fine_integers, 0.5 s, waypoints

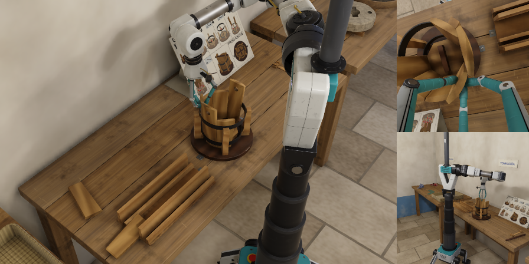R 353 -305 197, -11 -2 -99, 96 26 -12, 8, tips 0 -16 199, 6 4 197, -5 5 197. Base. Camera 122 1075 1459, 12 -69 -71, -99 -17 0
35283,-30493,19722,-18593,-24333,1352,751,0,-1634,19897,596,397,19716,-523,461,19690,0,0,0

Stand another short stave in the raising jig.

35417,-30472,18606,-18453,-24151,1822,722,-100,755,18997,403,-909,19414,80,-1249,19086,-6,3,1
